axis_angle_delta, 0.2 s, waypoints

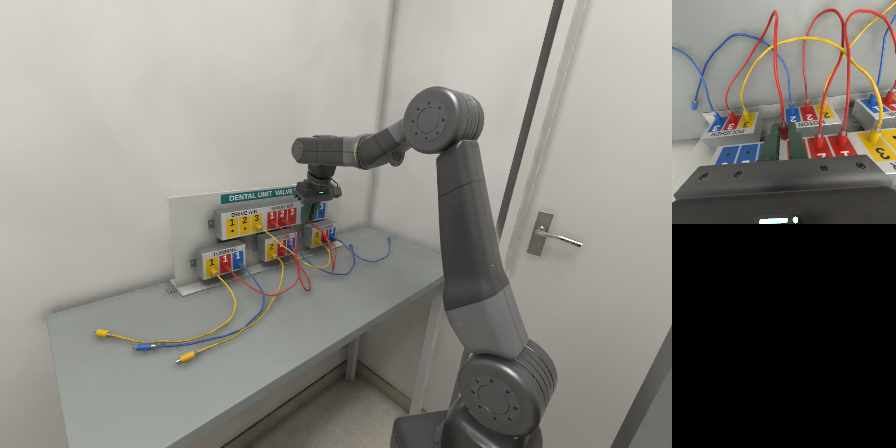R 623 258 1016, 27 15 -95, -49 87 0, 11. Base. Camera -253 387 1298, 92 -23 -31, -22 -97 8

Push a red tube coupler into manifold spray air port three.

position: 0.5 2.1 -0.3; rotation: 0.12 0.10 0.99 3.0; gripper: 0.0
base: 0.0 0.0 0.0
